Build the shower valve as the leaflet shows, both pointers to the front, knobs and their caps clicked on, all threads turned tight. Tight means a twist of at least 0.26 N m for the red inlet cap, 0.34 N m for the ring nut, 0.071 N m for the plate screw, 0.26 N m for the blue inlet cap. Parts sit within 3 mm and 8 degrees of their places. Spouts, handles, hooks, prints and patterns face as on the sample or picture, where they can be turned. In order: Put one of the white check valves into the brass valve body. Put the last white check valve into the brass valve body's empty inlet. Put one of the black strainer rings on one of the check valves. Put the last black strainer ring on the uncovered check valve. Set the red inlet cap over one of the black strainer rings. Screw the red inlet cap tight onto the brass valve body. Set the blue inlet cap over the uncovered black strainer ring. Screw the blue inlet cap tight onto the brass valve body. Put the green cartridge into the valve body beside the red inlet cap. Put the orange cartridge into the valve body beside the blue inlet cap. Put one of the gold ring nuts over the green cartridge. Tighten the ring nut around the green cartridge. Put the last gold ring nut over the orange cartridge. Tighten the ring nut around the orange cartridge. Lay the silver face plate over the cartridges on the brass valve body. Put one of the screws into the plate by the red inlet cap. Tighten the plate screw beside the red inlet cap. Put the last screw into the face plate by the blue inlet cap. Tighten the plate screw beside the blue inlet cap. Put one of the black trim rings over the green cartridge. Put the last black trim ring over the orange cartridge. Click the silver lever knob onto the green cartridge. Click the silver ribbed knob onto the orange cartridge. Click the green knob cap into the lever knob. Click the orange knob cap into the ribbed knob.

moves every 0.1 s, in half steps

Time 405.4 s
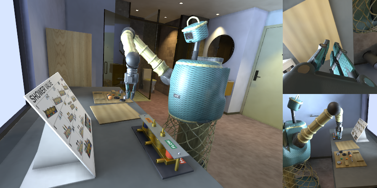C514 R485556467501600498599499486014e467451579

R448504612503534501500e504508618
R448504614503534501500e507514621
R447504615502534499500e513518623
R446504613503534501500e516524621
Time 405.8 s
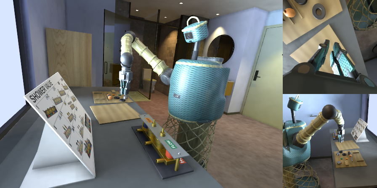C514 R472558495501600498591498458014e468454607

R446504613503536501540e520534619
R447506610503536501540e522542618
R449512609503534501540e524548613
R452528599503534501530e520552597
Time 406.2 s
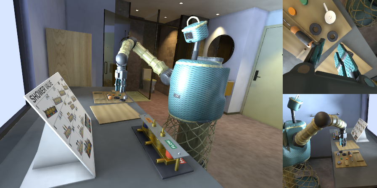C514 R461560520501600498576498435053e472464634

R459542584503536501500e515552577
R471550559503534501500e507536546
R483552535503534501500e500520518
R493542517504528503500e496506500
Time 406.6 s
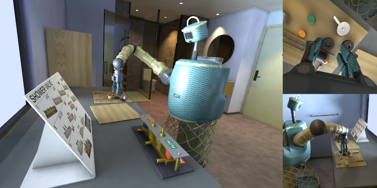C514 R455569533501600498559497420058e474473646

R496528506503522501500
R498514501
R500504500501504502500
hold
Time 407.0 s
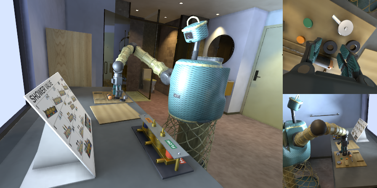C514 R454575535501600499548499412058e473473645

hold
R498506496500498500500
R497516493
R497520495
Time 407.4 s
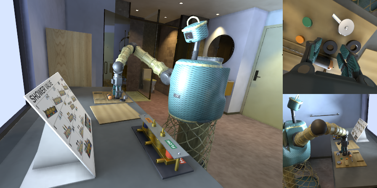C514 R453576534500600499548499412058e472473644

R501520497
R502514499
R500508500
hold
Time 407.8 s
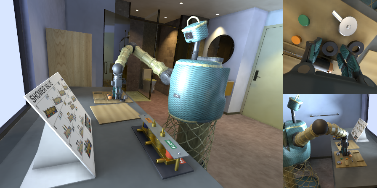C514 R453580534500600499548499412058e471473642

hold
R502498499500500500482
hold
hold
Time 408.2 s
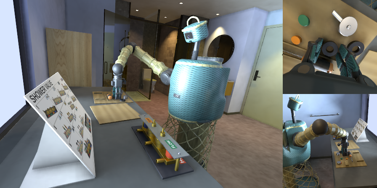C514 R453579534500600499548499412044e471473642

hold
hold
hold
R501482497e503502507
R503464492
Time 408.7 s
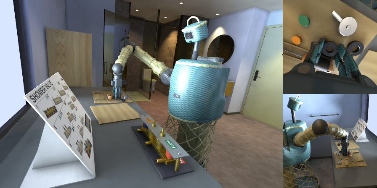C514 R453578533500600499548499412043e472473643

R511450477
R520442459
R531444432500502500500e499444438
R542452408e492438410
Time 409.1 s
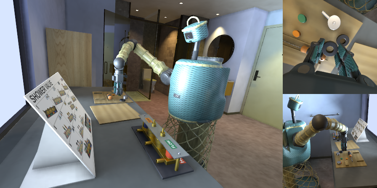C514 R457566525500600499548499412043e473464635

R548468392e488436388
R550480387500502500500e489442376
R552486386e493450375
R552488388e496460377
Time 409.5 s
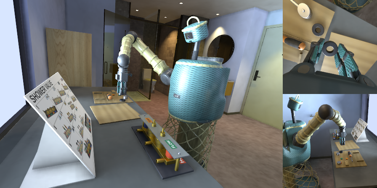C514 R468560500500600500547500412043e471451608

R552488386e499466378
R551488384497502499500e504472380
R551488384e509476380
R550488387499502498500e512482383
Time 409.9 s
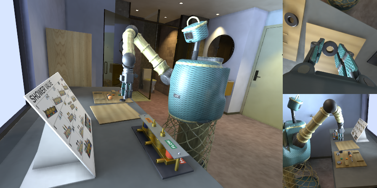C514 R479557475500600500546500411043e473444581

R552488386e516486386
R552488386498502501500e519492388
R551488384498502501500e523496391
R551488384e526500392
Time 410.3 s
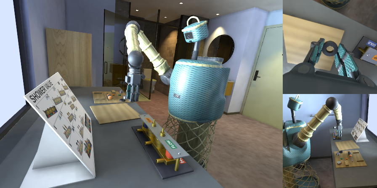C514 R490555453500600500545500411043e478441555

R549488385497502499500e529504395
R549486385e533508398
R549488385498502501500e535514398
R551486384e538518399
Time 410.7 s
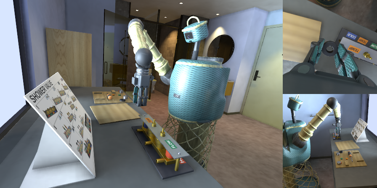C514 R502551425500600500544500410043e485443532

R551488384497502499500e540520403
R549488385e544524403
R549488385498502501500e547528404
R550488387e550534405
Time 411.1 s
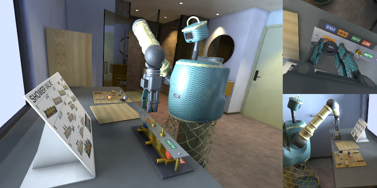C514 R513548400500600500542500409043e495448510

R548492392498502501500e549536412
R542498402e548538419
R534506419e538536433
R525514437498502501500
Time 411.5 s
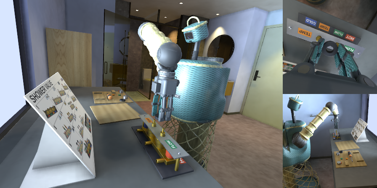C514 R523548378500600500542500409043e505457492

R515518462
R507518481
R500512496
hold
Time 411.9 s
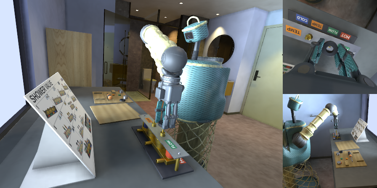C514 R525551373500600499541500409043e508460487

hold
hold
R500500500
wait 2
R498500501
hold
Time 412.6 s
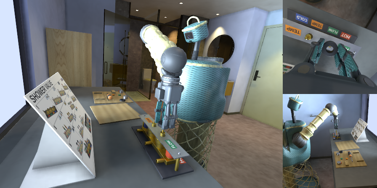C514 R525552373500600499541499409043e508460487

hold
hold
R502504499
R502512499499500498500
R500518500
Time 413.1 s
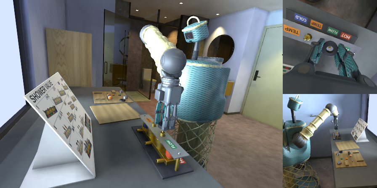C514 R525553373500600499541499409043e508461487

R498522501
R500526500
R502530499
R502526499e495514494
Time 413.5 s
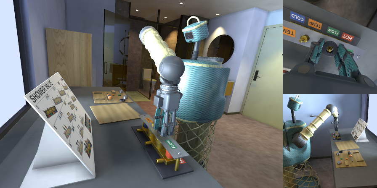C514 R525560373500600499541499409043e507463485

R500520500e494512496
R500514500e496508497
R500510500
hold
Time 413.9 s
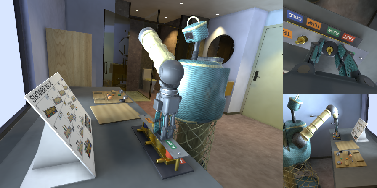C514 R525562373501600499541499409043e506465485

hold
R500502500500500500510
hold
hold
